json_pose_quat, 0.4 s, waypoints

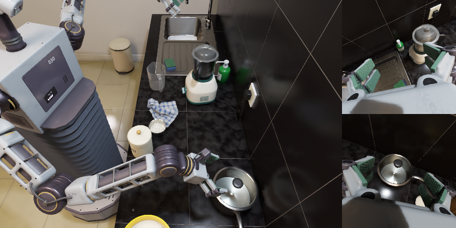R 834 -138 231, 73 29 -62, 37 -93 0, 112. L 480 598 460, 73 9 -68, 11 -99 -1, 112. Camera 771 -491 959, -19 61 -77, 96 29 -1
{"right": {"position": [0.834, -0.138, 0.231], "rotation": [0.083, -0.885, -0.169, -0.426], "gripper": 0.112}, "left": {"position": [0.480, 0.598, 0.460], "rotation": [0.026, -0.915, -0.051, -0.399], "gripper": 0.112}}

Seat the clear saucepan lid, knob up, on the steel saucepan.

{"done": true}
